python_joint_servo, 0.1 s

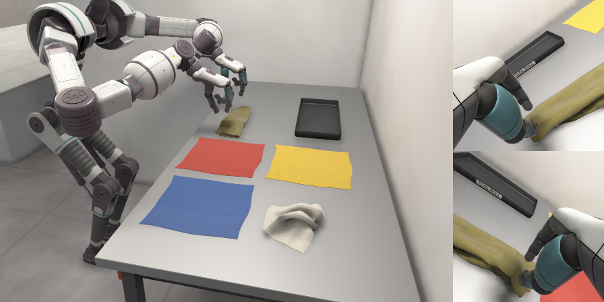R joints 91 50 -64 128 35 -86 67, 693 -140 952, 15 0 -99, 99 0 15, 8, tips 21 38 153, 23 78 155, 8 54 93. L joints 109 46 -84 124 38 -80 77, 704 72 954, 16 -1 -99, -99 7 -16, 8, tips 21 -37 153, 24 -78 155, 8 -54 93. Torso joints 405. Base. Camera 1040 -1446 1435, -22 87 -44, 97 24 0
right.servo_j([1.584, 0.881, -1.112, 2.226, 0.607, -1.506, 1.178])
right.gripper.move(0.008)
right.move_thumb(0.021, 0.038, 0.153)
right.move_index(0.023, 0.078, 0.155)
right.move_middle(0.008, 0.054, 0.093)
left.servo_j([1.894, 0.797, -1.469, 2.172, 0.660, -1.404, 1.347])
left.gripper.move(0.008)
left.move_thumb(0.021, -0.037, 0.153)
left.move_index(0.024, -0.078, 0.155)
left.move_middle(0.008, -0.054, 0.093)
torso.move(0.405)
base.move(0.000, 0.000, 0.000)

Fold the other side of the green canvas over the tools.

right.servo_j([1.574, 0.880, -1.115, 2.218, 0.584, -1.435, 1.140])
right.gripper.move(0.003)
right.move_thumb(0.022, 0.043, 0.152)
right.move_index(0.024, 0.073, 0.153)
right.move_middle(0.008, 0.054, 0.091)
left.servo_j([1.879, 0.780, -1.472, 2.148, 0.620, -1.339, 1.312])
left.gripper.move(0.004)
left.move_thumb(0.021, -0.040, 0.153)
left.move_index(0.023, -0.076, 0.154)
